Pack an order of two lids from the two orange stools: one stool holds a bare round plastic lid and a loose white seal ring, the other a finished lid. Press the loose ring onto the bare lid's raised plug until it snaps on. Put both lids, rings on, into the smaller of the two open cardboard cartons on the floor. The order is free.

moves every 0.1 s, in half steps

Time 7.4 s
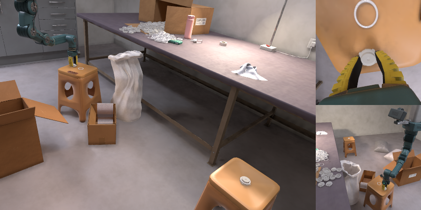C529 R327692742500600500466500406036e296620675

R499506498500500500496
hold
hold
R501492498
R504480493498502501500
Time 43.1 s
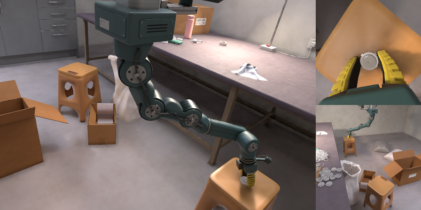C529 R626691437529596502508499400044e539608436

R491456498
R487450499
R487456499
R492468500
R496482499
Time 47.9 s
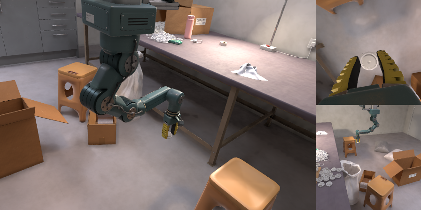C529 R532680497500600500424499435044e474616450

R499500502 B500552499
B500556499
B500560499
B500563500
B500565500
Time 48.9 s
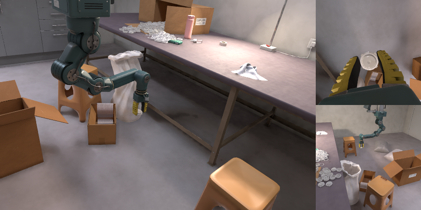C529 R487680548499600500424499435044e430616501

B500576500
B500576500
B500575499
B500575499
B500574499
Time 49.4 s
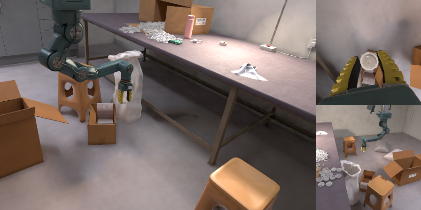C529 R461680579500600500424499435044e403616532

B499573499
B499571499
B500569499
B500566500
B499563500
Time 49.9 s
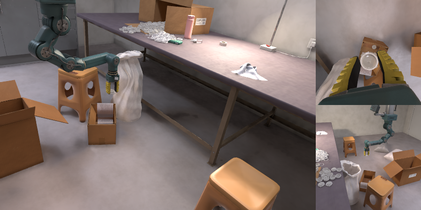C529 R436680608500600500424500435044e379616561

B499560499
B500557499
Re497512497 B500554500
B500550500
B500545499
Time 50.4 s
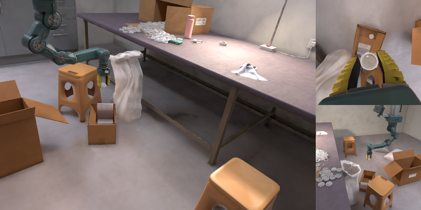C529 R417680630499600500424499435044e359617583

B499540499
B499535500
B500530500
B500525500
B500520500
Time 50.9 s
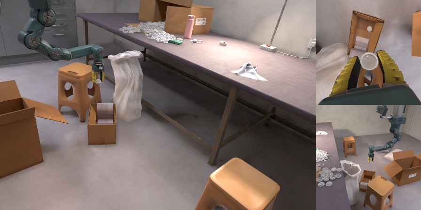C529 R405680644500600500424500436044e347617597

B500515500
B500510500
hold
hold
hold
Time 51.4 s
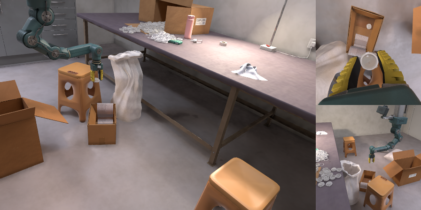C529 R402680647500600500424500436044e344617600

hold
hold
hold
hold
R500508500500494500500
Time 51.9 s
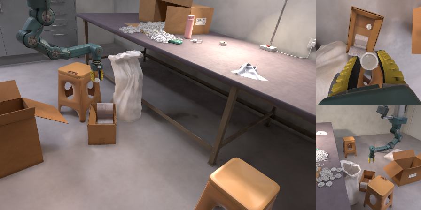C529 R402680647500600500424500436044e344617600

R500516500498488499500
R501528498497482497500
R503538497496476495500
R503548497496470493500
R503554497496464493500
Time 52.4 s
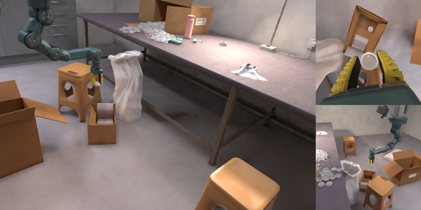C529 R403688647503600497437499422044e344619601

R503556497495464491500
R503556497495464491500
R503556497495462491500
R504556499498462492500
R504556499497464490500
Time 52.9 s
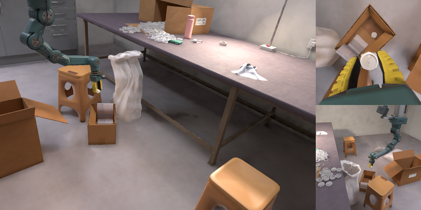C529 R403702646511599495464499407044e344623601

R503556497499464490500
R503556497499464490500
R501556498500464492500
R504554499500464492500
R503554497502464491500
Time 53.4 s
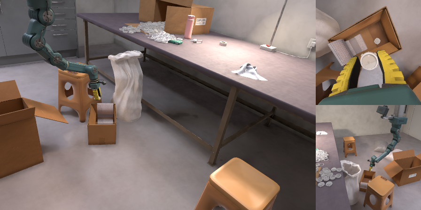C529 R405719645520598499500499400044e344628601

R503556497503464489500
R503556497503462489500
R502556499502462491500
R504554499504464491500
R502554499504466493500
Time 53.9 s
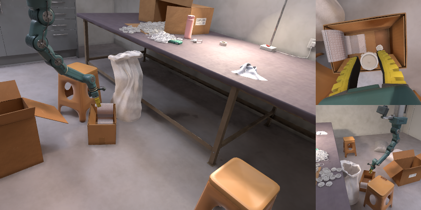C529 R405732645527596508531499405044e345632602

R499554498504466493500
R500552500504466493500
R501548502504468493500
R501548502503478495500
R500546500503488497500
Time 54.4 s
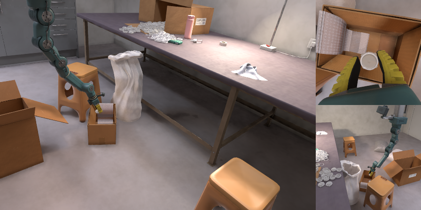C529 R405748645529593520559499419044e350635608

R500536500
R502526499
R501520498e533498528
R498512499e526494520
Re511496509
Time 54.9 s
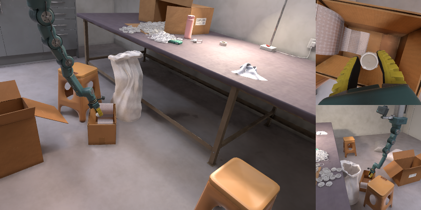C529 R406754645529593522560499420044e358636616

hold
hold
hold
hold
R500500500
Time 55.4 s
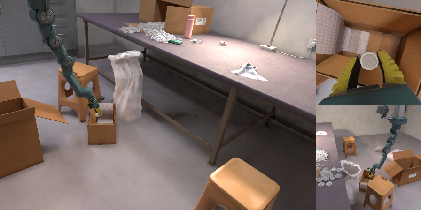C529 R406755645529593522560500420044e358635616

R500500500500500500514
hold
hold
hold
R502496499
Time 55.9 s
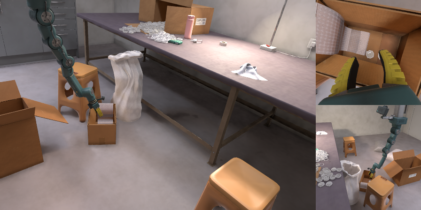C529 R406755645529593522560500420055e358635616

R502486499498500501500
R500476500497500503500
R498462499497500505500
R496448501495500505500
R498436501495500505500
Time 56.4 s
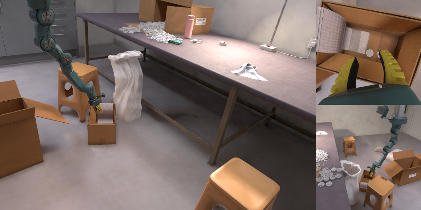C529 R405747645526594520560500420055e355629614

R502422501494500508500e456480448
R503408503493500510500e448492436
R499402502493500510500
R501404502494500508500
R503410503494500508500
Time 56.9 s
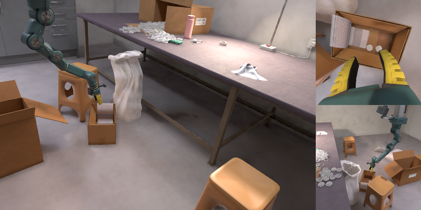C529 R405723645519597514561500421055e345623601

R504422501493500506500
R504442499495500505500
R502462501
R502482501
R500494500498500501500
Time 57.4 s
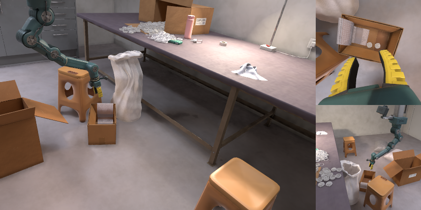C529 R405710645515598512561500421055e343618599

R502498499
hold
hold
hold
hold
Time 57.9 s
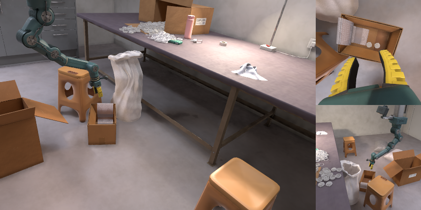C529 R405710645515598511561500421055e343618599

hold
hold
hold
hold
hold
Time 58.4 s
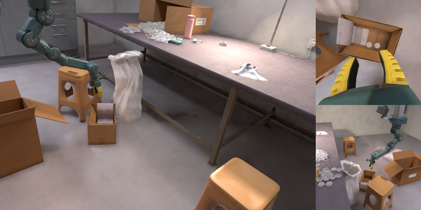C529 R405710645515598511561500421055e343618599

done
